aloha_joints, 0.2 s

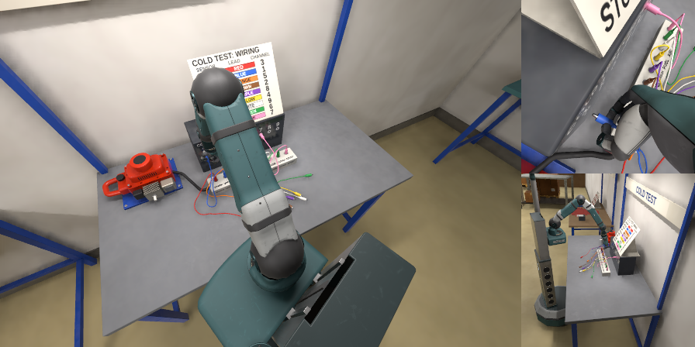R joints 18 42 105 22 103, 591 -140 118, 45 47 -76, -29 -72 -62, 1, tips 18 35 106, 19 57 107, 7 44 63. Torso joints 747. Base. Head -46 54. Camera -8 120 850, 42 -42 -81, -71 -70 0
[0.311, 0.728, 1.826, 0.391, 1.793, 0.01, 0.018, 0.035, 0.106, 0.019, 0.057, 0.107, 0.007, 0.044, 0.063, 0.747, 0.000, 0.000, 0.000, -0.795, 0.936]

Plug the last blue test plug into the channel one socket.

[0.312, 0.728, 1.827, 0.388, 1.793, 0.00, 0.019, 0.049, 0.098, 0.022, 0.042, 0.098, 0.007, 0.044, 0.064, 0.747, 0.000, 0.000, 0.001, -0.794, 0.936]
